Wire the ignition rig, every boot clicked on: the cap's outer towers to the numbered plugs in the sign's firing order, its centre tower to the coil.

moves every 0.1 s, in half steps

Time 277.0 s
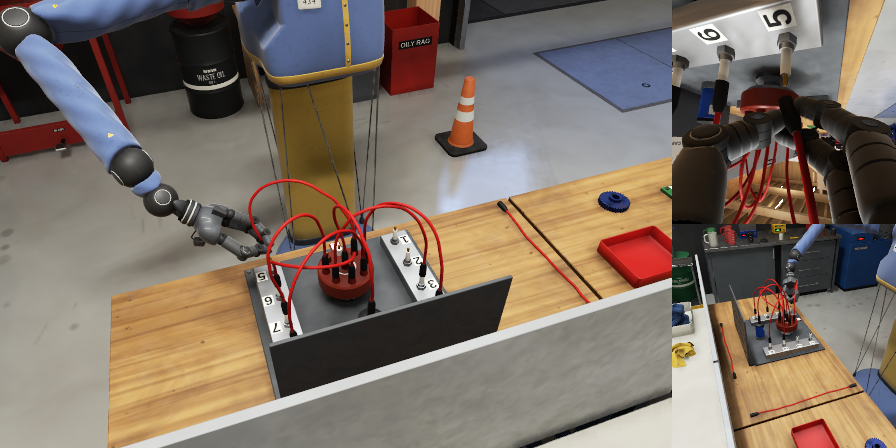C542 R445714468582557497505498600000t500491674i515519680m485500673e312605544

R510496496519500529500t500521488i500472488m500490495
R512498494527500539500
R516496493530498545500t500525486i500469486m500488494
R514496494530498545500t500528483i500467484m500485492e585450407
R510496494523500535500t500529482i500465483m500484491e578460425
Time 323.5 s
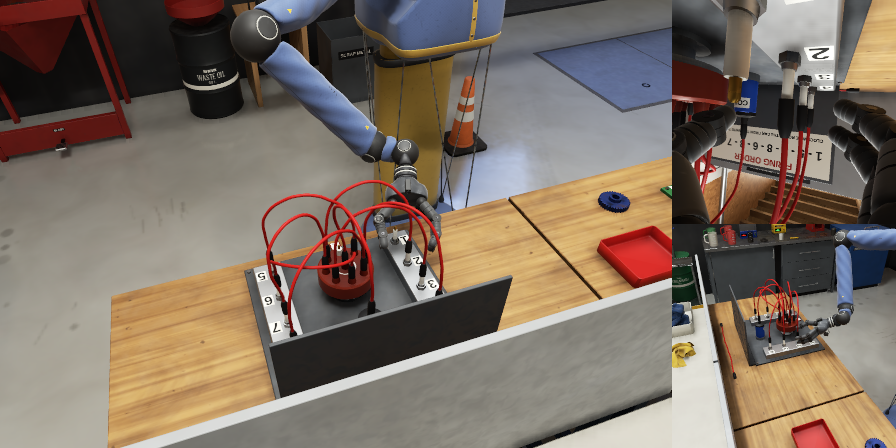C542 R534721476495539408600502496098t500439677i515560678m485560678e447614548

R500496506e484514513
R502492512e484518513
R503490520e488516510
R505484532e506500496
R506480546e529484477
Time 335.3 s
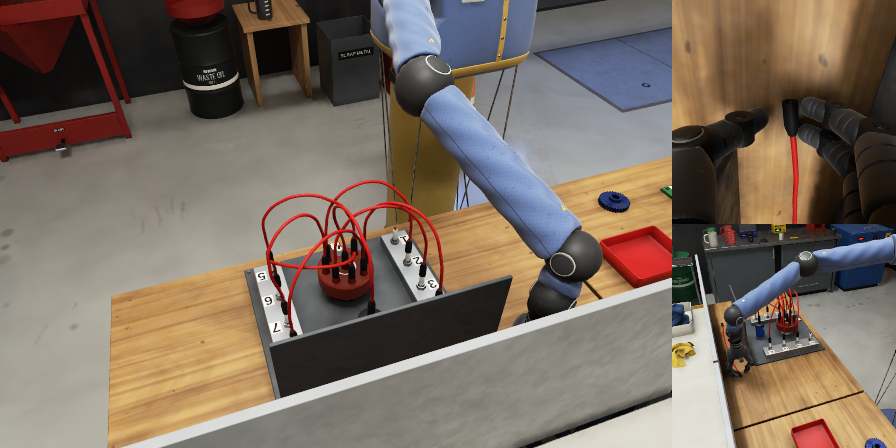C542 R587744393500600500533500405031t500472676i515526678m485526678e538617483

R502502494500480500500
R502502496500484500500
R500500500498488500500
R500500502m500501500
hold
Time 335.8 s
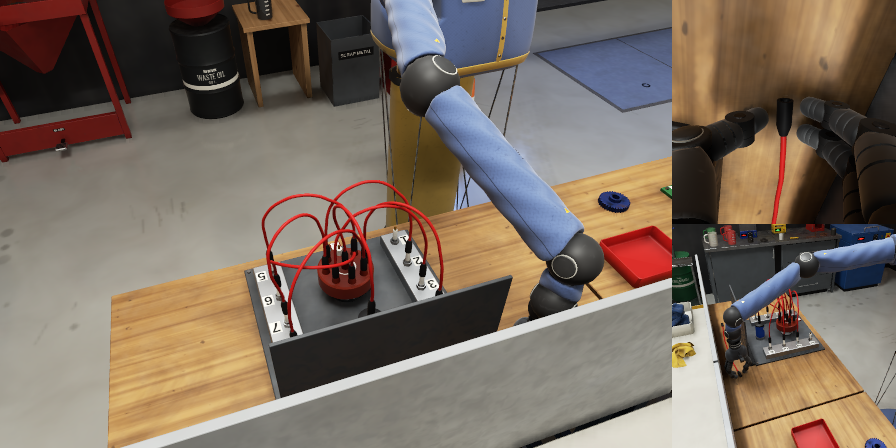C542 R587744392500600500545500411030t500472676i515525678m485525678e541617483

Rm500502500
hold
Rt500504500i500497500m500497500
Ri500496500m500496500
Rt500505500i500495500
Rt500504500i500495500m500496500
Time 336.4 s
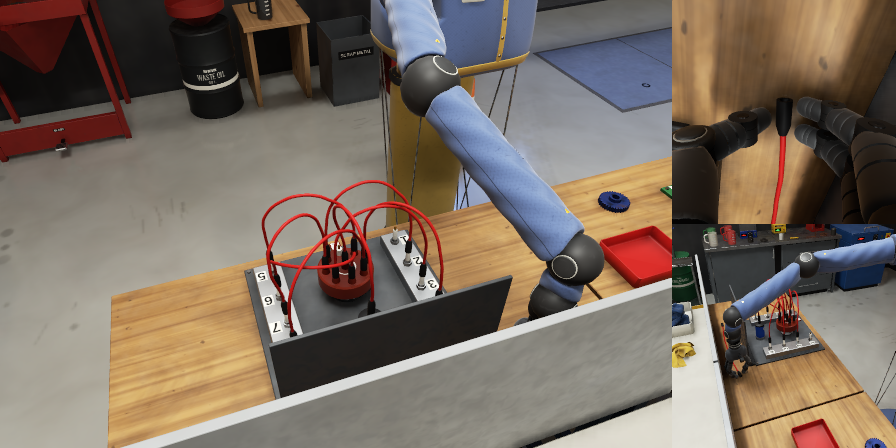C542 R587745391500600500545500411023t500476676i515521678m485522678e541617483

Rt500505500i500495500m500496500
Rt500505500i500495500m500496500
Rt500505500i500495500m500496500
R500500504500500500500t500505500i500495500m500496500
Rt500505500i500500501m500496500
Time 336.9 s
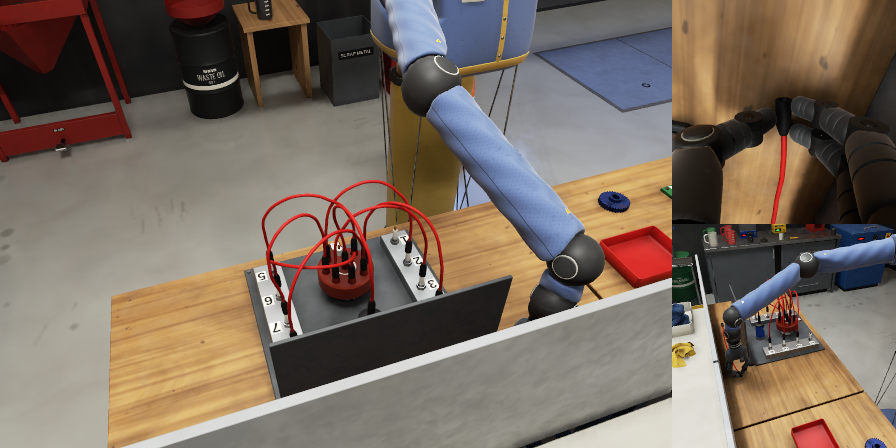C542 R587744391500600500545500411013t500481677i515516678m485517678e542617483

Rt500499500i500501500m500496500
Rt500501499i500499499m500501500
Rt500507497i500493498m500496498
Rt500514494i500489496m500492496
Rt500519492i500485494m500487495
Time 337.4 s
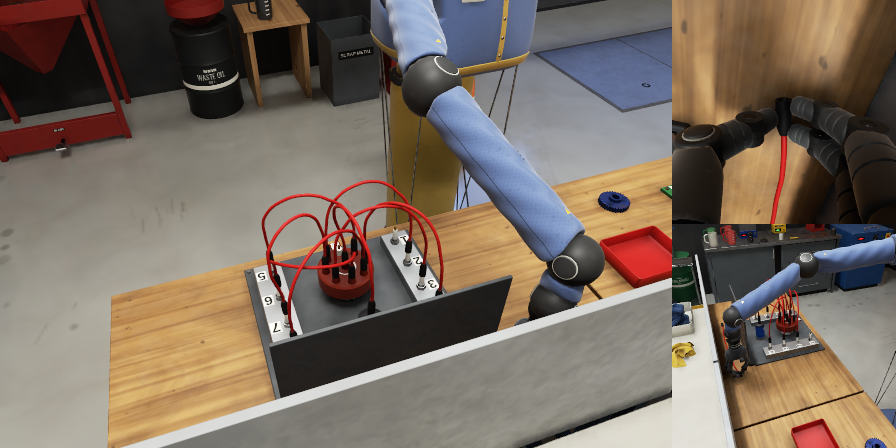C542 R587745391500600500545500411010t500483676i515515678m485515677e542618483

Ri500486495
Rt500517493
R502498506
R506498510
R515498516500498500500
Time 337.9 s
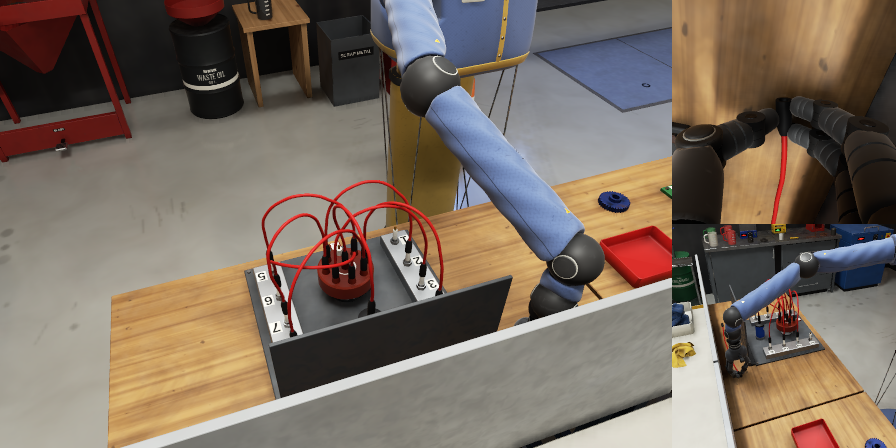C542 R588745392500600500545500411009t500484676i515515678m485515677e541617483

R529498527500490500500
R541498541500482500500
R552498560500468500500
R557498578500454500500e490480496
R555498598500442500500
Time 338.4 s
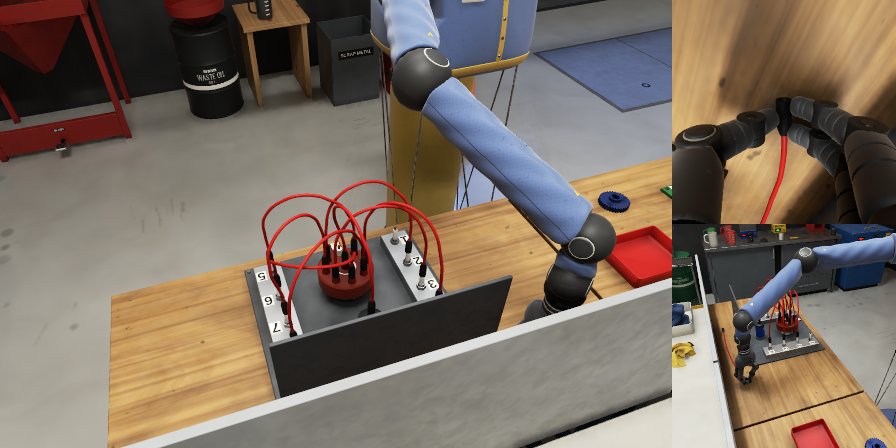C542 R601745406500600499569500428009t500484676i515515678m485515677e536613483

R550498612502436500500
R536498621502434500500
R528498625502436500500e470474501
R516498626502440500500e472470501
R510498626502446500500e470478503
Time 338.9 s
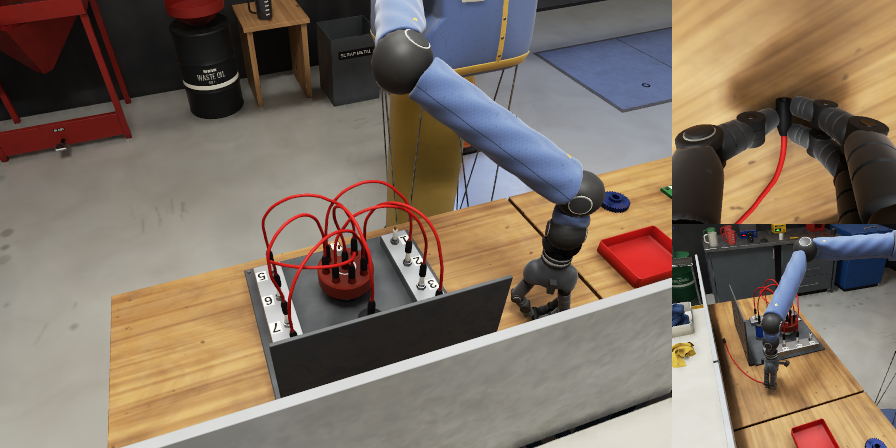C542 R608745436500600499596500474009t500484676i515515678m485515677e526604483

R504498626502458500500e468490503
R502498626502470500500e472496503
R498498626502482500500e476496503
R494498624502490500500e478504503
R494498624e478508505
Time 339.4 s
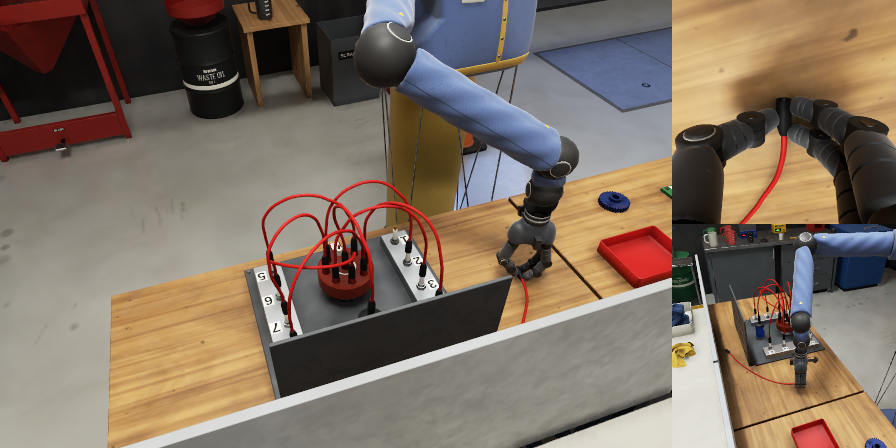C542 R608745473500600499600500500009t500484676i515515678m485515677e518601484

R494498626e484512503
R494498624e492514502
R494500624e498520502
R496498612e500514500
R497500598e508516500
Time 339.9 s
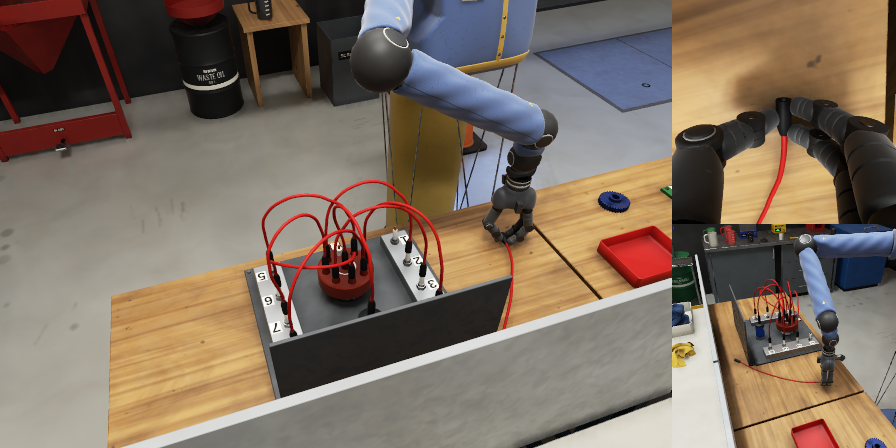C542 R606745505500600499600500500009t500484676i515515678m485515677e516603484

R498498568
R501496542
R501498518
R500498506
hold
hold
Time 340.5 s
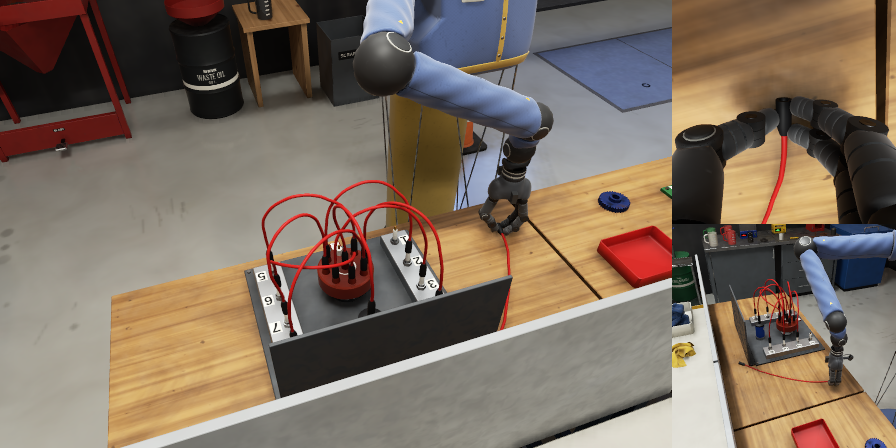C542 R606745513500600500600500500009t500484676i515515678m485515677e518605484

hold
hold
R502498500
hold
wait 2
B497500500
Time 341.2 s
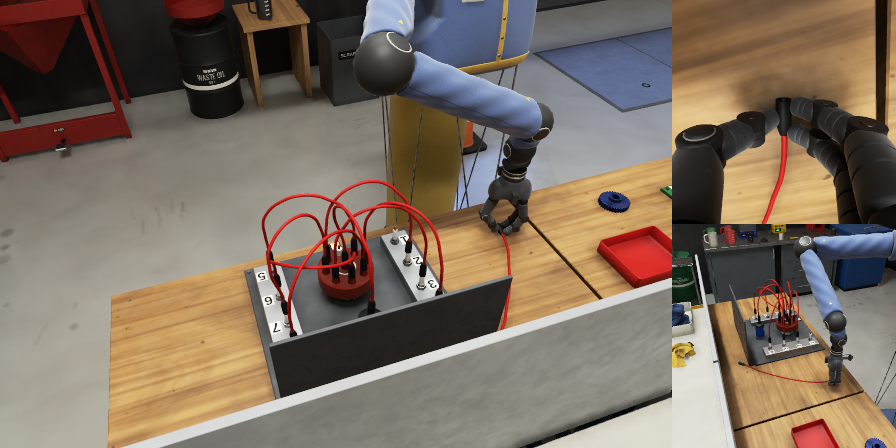C542 R606745512500600500600500500009t500484676i515515678m485515677e518605484

B486500500
B471500501
B457500502
B448499502
B444499502
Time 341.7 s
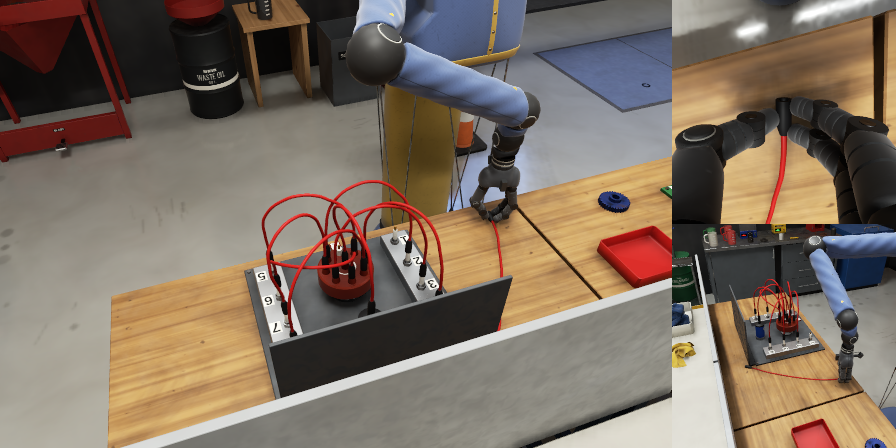C542 R601745529500600500600500500009t500484676i515515678m485515677e513605500

B444500501
B449500501
B459500501
B472500501
B487500500
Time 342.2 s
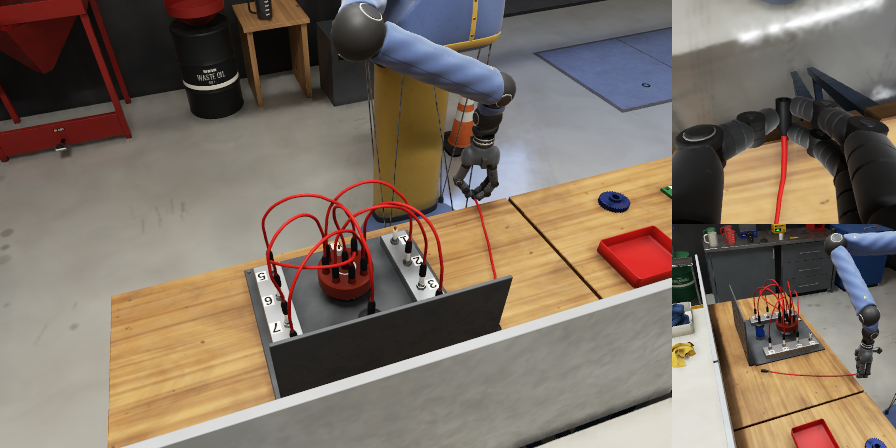C542 R595745553500600499600500501009t500484676i515515678m485515677e507605523

hold
hold
hold
R498494508500500500500
hold
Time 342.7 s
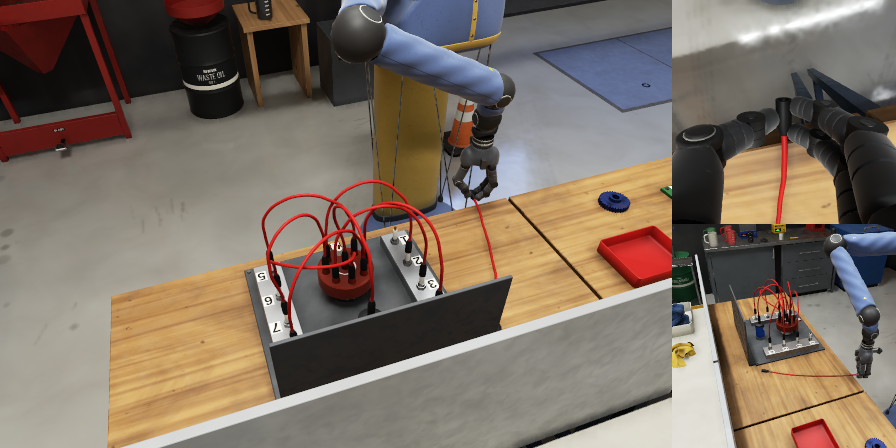C542 R595745552500600500600500500009t500484676i515515678m485515677e506605524

hold
hold
hold
R500498502500504500500
R500498504500508500500
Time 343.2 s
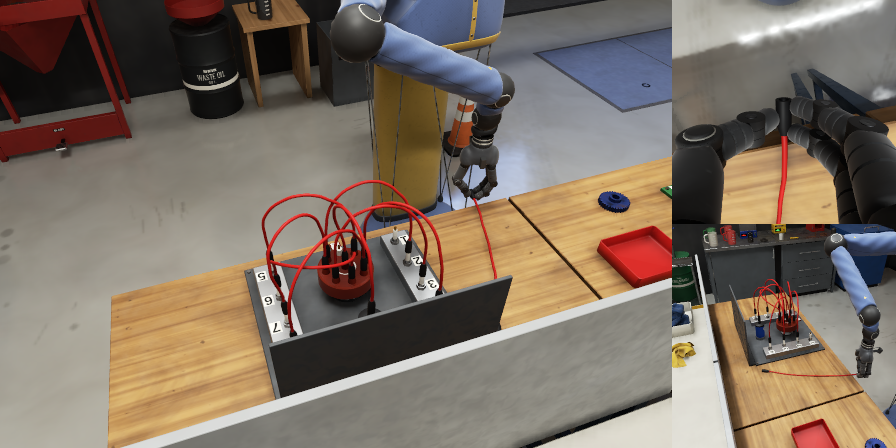C542 R594745553500600500600500499009t500484676i515515678m485515677e506605524

R500498506500510500500
R500498506500510500500
hold
hold
hold
